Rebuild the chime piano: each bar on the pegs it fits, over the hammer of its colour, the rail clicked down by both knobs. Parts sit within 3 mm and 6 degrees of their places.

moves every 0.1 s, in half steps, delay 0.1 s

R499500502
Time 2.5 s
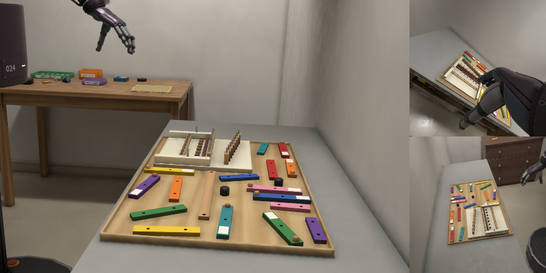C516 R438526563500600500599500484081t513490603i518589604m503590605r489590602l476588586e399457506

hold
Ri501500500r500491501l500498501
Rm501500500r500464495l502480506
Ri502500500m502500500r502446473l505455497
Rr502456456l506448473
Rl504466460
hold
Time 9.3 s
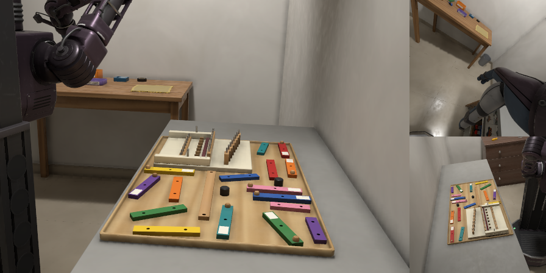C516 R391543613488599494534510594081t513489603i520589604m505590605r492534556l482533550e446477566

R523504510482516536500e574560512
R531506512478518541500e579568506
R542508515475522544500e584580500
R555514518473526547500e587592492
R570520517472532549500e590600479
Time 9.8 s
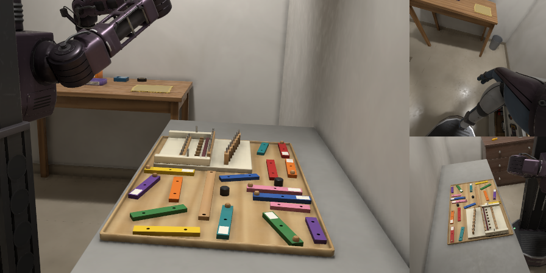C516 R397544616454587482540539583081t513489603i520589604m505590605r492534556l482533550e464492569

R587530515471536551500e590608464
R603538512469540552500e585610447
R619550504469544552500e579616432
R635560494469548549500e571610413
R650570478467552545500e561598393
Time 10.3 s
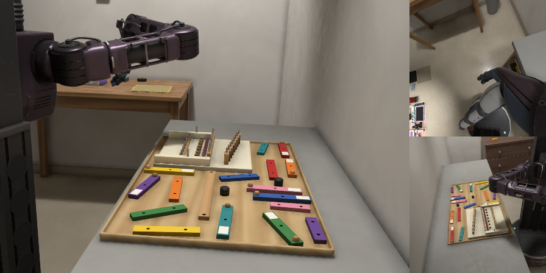C516 R422553619415552486537575554081t513489603i520589604m505590605r492534556l482533550e486519558

R663578457467558542500e549580373
R673582435468562538500e537566359
R678578413471562531500e524542353
R679570389470562522500e510512351
R676556366470564515500e496484352
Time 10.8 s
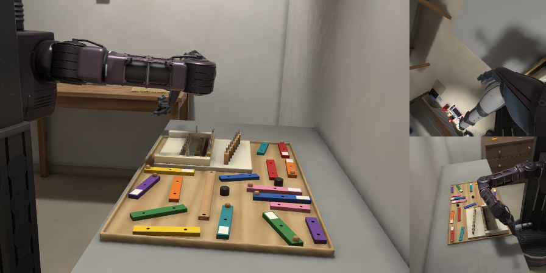C516 R464571606405521525525596514081t513489603i520589604m505590605r492534556l482533550e497538527

R673534354472564506500e486460362
R685512358475568490500
R709494364472572471500
R714478357468572463500m498506498e477438441
R673490344458562469500m498506498e478408467
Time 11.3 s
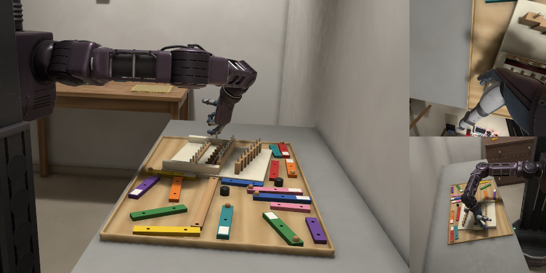C516 R507576577430532564526595482081t513489603i520589604m507585607r492534556l482533550e494530496

R619502342448550479500m500501500e482402494
R589504338444542484500m500506499e483414505
R571490347446536485500m500501500e485430513
R563478359448532485500e489438524
R550470374449530488500e488446534
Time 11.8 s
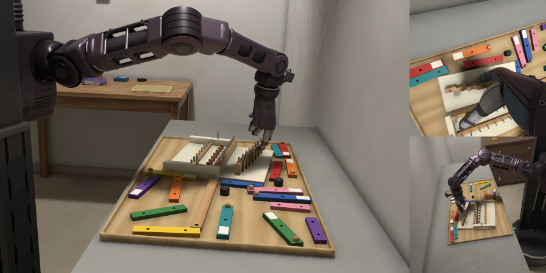C516 R540576537469569565525572435081t513489603i520588605m505590605r492534556l482533550e489509492

R534478385449530491500m500499500e498462542
R525492390449532493500e505482542
R519496395451532495500e510496539
R516492406455528495500e510502539
R512484420459524494500e508504535
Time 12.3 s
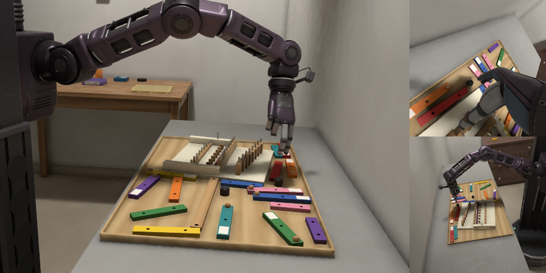C516 R550572507489593535508536407081t513489603i520589604m505590605r492534556l482533550e488500501

R509478433464520494500e508506532
R508476445469516494500e507506526
R505476455475514493500e507504523
R503480467479510494500
R503482477484508495500
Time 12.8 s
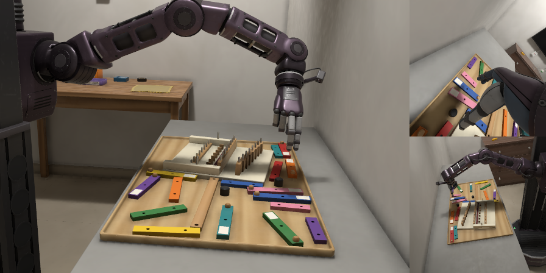C516 R553567490497600509492508401081t513489603i520589604m505589605r492534556l482533550e490500509

R501488486490506497500
R499494492494502498500
hold
hold
hold
hold
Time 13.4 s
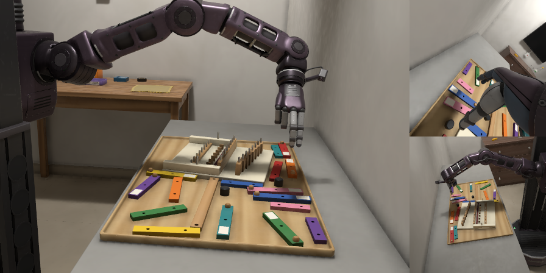C516 R554565486500600500489500401081t513489603i520589604m505589605r492534556l482533550e490500510

R498498503
R495498503
R495498503
hold
hold
R499536502t500504501i500495501m500495500e512522514
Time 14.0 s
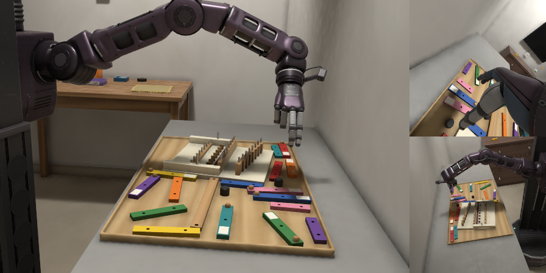C516 R554565486500600500489500401081t513489603i520589604m505589605r492534556l482533550e490500511

R499576502t500512501i500485501m500488500e520542516
R499614502t500511501m500488500
R497624500t500513500i500489500m500488500
R496590499t500511500i500489500m500488500
R496544499t500512500i500488500m500488500
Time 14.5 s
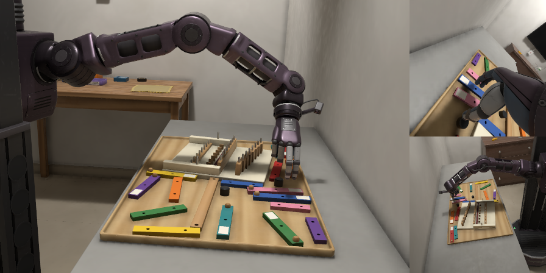C516 R554587486500600500489500401058t513504605i520573605m505575605r492534556l482533550e494510512

R497510500t500508500i500494500
R497500500500500500500t500512499i500497499m500496499r500500499
Rt500502500i500498500m500496500
Rt500503500
Rt501513498i499491499m500492499r500500499l500500499
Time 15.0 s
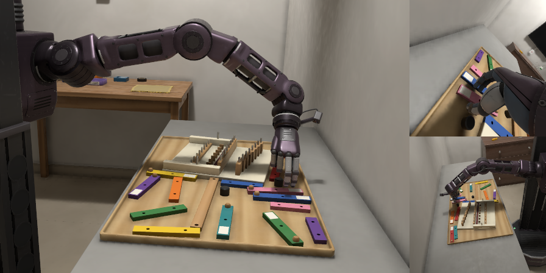C516 R554590486500600500489500401034t513516604i520563605m505564605r492534555l482533550e495514512

R497496500500498500500t500507499i500496499m500497499r500501500l500499500
R496490499500496500500t500498500i500501500m500501500r500500501l500500501
R497488498500490500500r500500501l500500501
R497492495500486500500m500502501
R495500493500486500500
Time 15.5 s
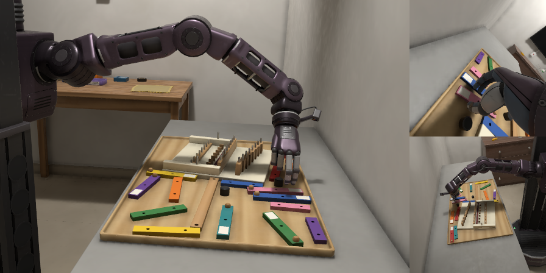C516 R553589486500600500493500400031t513518604i520561605m505562605r492534556l482533550e495512512

R497506495500488500500
R498506496
hold
R497500500
hold
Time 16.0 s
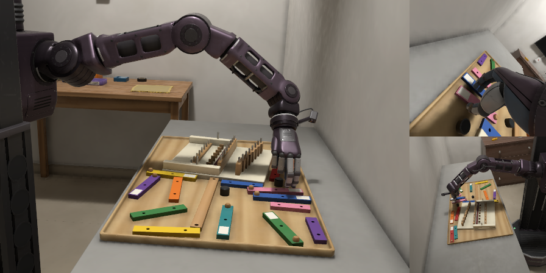C516 R553590484500600500500500400032t513517604i520562605m505562605r492534556l482533550e494511511

hold
R497514500498498499500
R497528500
R497530500
R499522502
R498514506
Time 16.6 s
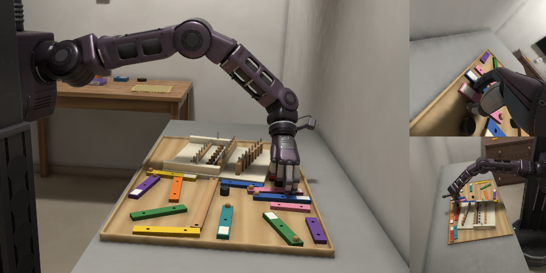C516 R553595484500600500501500400032t513517604i520562605m505562605r492534556l482533550e495513511

R497510510
R497508508
R498506503
Rm501500500
hold
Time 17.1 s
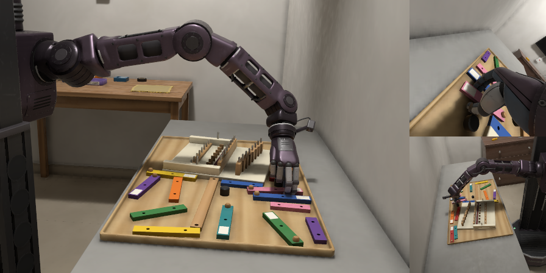C516 R553596486500600499501499400032t513517604i520562605m505562605r492534556l482533550e495515512

hold
Rm500500501
R497500500t499499501
R497492498
R498482496
R498474493
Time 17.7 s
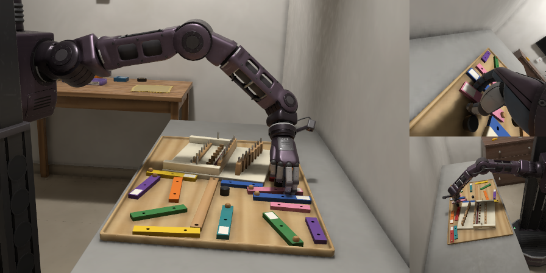C516 R553595485500600499501499400033t512516605i520562605m505562606r492534556l482533550e495514511

R498476496
Rm500500499
hold
hold
hold
R492500504500498500500
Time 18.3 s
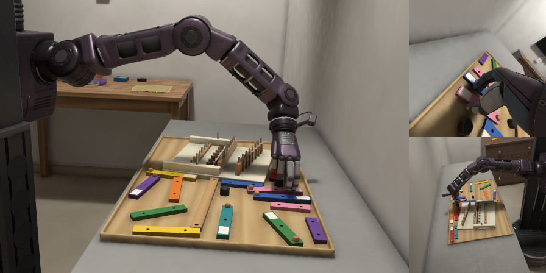C516 R553592484500600500501500400033t512516605i520562605m505562605r492534556l482533550e494512511

R488504506500496500500
R491508505500496500500
R496512502
R497516500
R497518500
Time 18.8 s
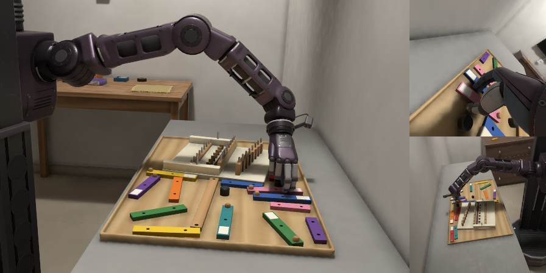C516 R552594485500600500503500400033t512516605i520562605m505562605r492534556l482533550e494511512

R498514503
R498508506
R496508505
Rt500499500m500500501
hold
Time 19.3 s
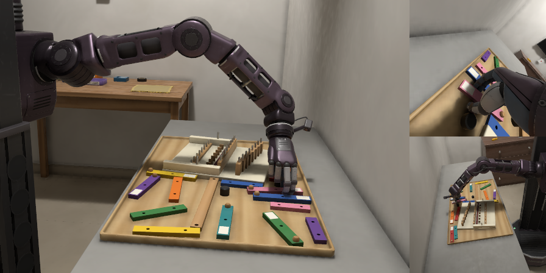C516 R552596486500600500503500400031t512518605i520562605m506562605r492534556l482533550e495513512

hold
R497498500t500498499
R498488499
R498478496t500498500
R497474498t500500501
R496482499
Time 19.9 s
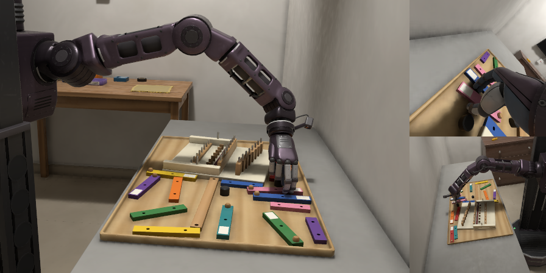C516 R552594485500600500503500400033t512516604i520562605m505562606r492534556l482533550e494511512

R497492500t500501500
hold
hold
hold
R502486501
R507478501
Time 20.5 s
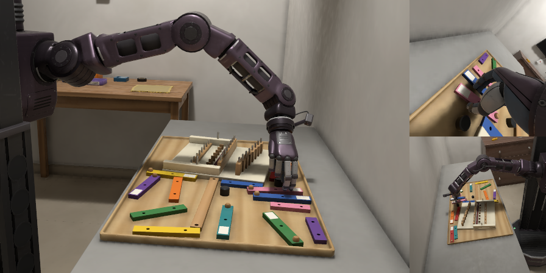C516 R552592485500600500503500400032t512517604i520562605m505562606r492534556l482533550e494510512

R514480501501498498500
R516494500
R514510501
R510518500
R504514501
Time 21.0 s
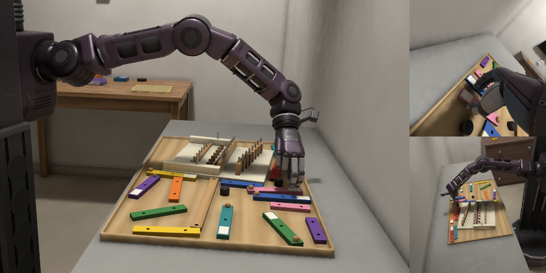C516 R555590485500600500504500400032t512517604i520562605m505562606r492534556l482533550e494512511

R500506500
hold
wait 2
R497504500
R497508500
R497510500
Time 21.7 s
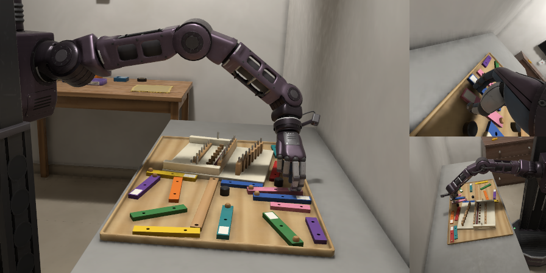C516 R556592485500600500504500400032t512517604i520562605m505562606r492534556l482533550e495514510

R497510500
R497510500499498502500
R499510502
R497510500500500500500
R497512500
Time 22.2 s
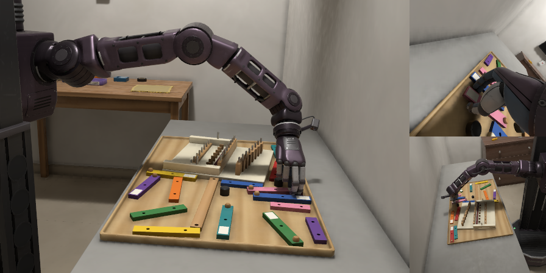C516 R556595485500600500505500400032t512517604i520562605m505562606r492534556l482533550e495517510

R497498500500500500500m500501500
hold
R499498502
hold
hold
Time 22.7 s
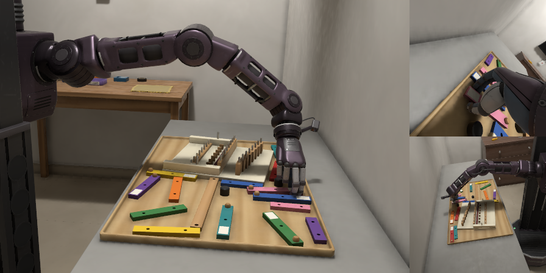C516 R556596485500600500504500400032t512517604i520562605m505562605r492534556l482533550e496517510

hold
Rt500504500i500495500m500495500
Rt500505500
Ri500495500m500494500
Rt500504500i500495500m500494500
Rt500504500i500495500m500494500
Rt500499500i500495500m500499500
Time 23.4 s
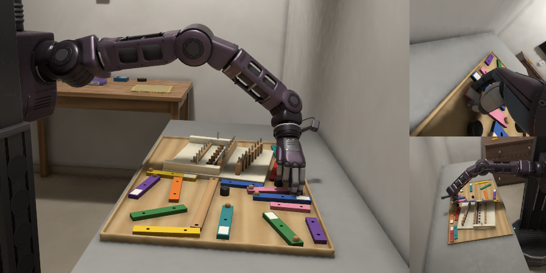C516 R556596485500600500504500400022t513522604i520556605m505556606r492534556l482533550e496517510

Rt500503500i500499500m500498499
Rt501508498i500498499m500496498r500500498l500500499
R496494502t501513497i499497499m499494498l501500498
R496470502r500500497
R497438500i499494498m499493498l501500498
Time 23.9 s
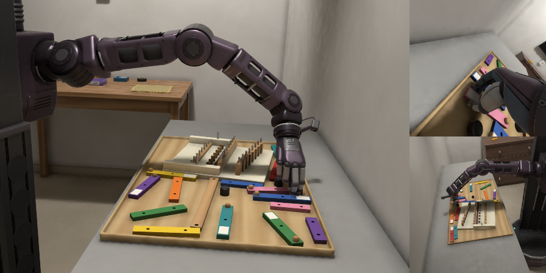C516 R556596485500600500504500400019t513522605i520554606m506554606r492534554l482533549e496517510

R497418500r500500498l501500498
R497414500r500500498l500500498
R497414500r500500498l500500498
R497420500
R497446500r500500498l500500498
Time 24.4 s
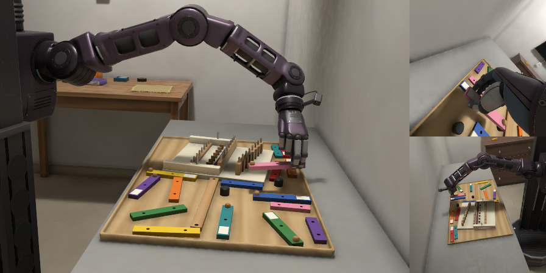C516 R556578485500600500504500400019t513523605i520554605m505554606r492534551l482533546e492505511

R497476500
R499496502
Rr500501498l500501499
hold
B502502500
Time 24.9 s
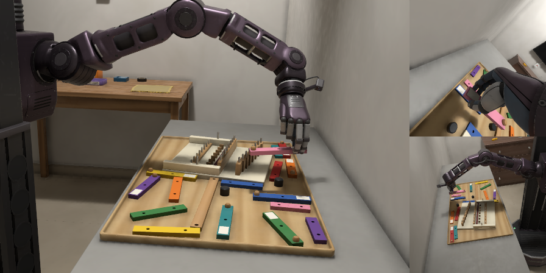C516 R556571485500600500504500400019t513523605i520554605m505554606r492534549l482533544e491502511

B510509499
B522519498
Rt500511497m500494497r500501499l500501499 B532529497
B538535497
B541537497
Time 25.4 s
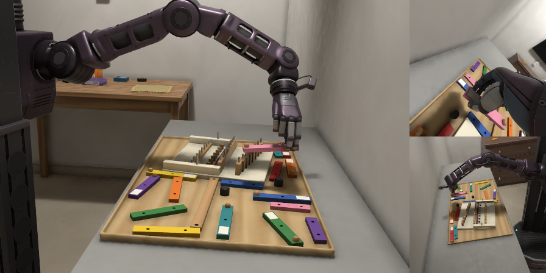C516 R553571491500600500504500400019t513523605i520554605m505554606r492534548l482534544e486501521

B540536497
B534530498
B524522498
B513511499
hold
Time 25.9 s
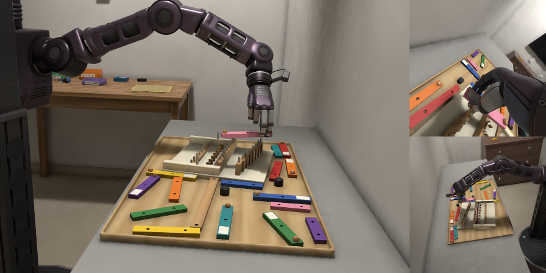C516 R541570516500600499503499400019t512522605i520554605m505554605r492535547l482535543e476502543

hold
hold
hold
hold
hold
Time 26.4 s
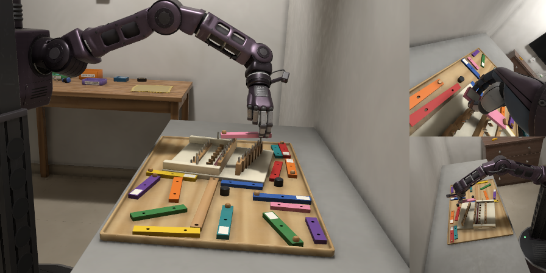C516 R541571517500600500503500400019t512522605i520554605m505554605r492535547l482535543e476502544

hold
R489500501500488500500
R479498504498472499500
R462498506500450497500
R450498509500432497500
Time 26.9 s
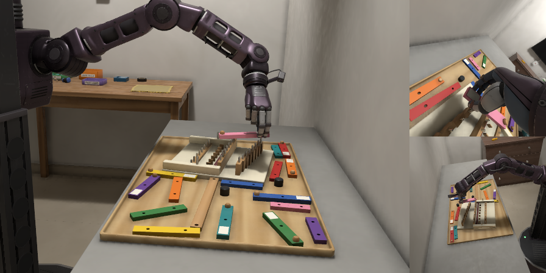C516 R539571517500600499511499401019t512522605i520554605m505554605r492535547l482535543e474498544

R443500508501422498500
R443502508501424498500
R453504509503440500500
R468502508502460501500
R478500506500470500500
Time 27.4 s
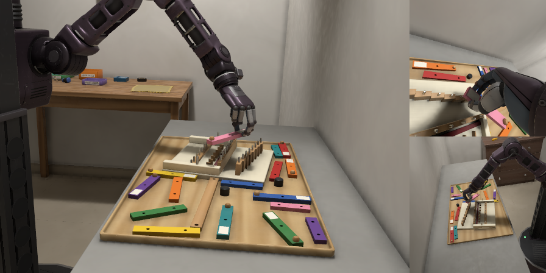C516 R527571519502600501565499424019t512522604i520554605m505554605r492535547l482535543e462481544

R479500504501472498500
R476502504502472501500e513512587
R469504507502464501500e526536622
R457504509502446501500e523540597
R451500510502428497500e516524535
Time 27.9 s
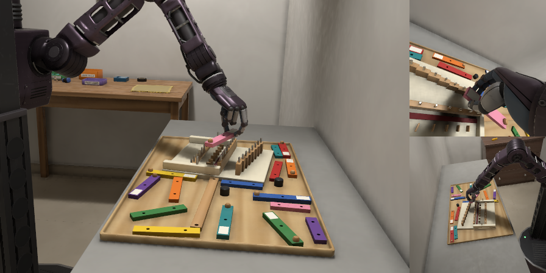C516 R522572520501600502581500442019t512522604i520554605m505554605r492535547l482535543e463481561

R443500508504420498500e506504482
R441500507504418498500e505496455
R441502510504418501500e505496445
R443504511504418501500e505500445
R443504511503418502500
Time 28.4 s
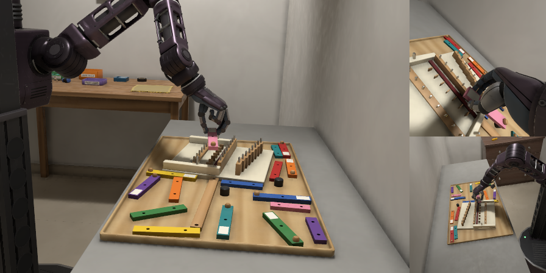C516 R508572522500600505600500508019t512522604i520554605m505554605r492535547l482535543e465483560

R441504510503418502500
R440504512503418502500e501500447
R442504513503418502500e490492441
R443504511502418504500e481486437
R444502510502418504500e478486440
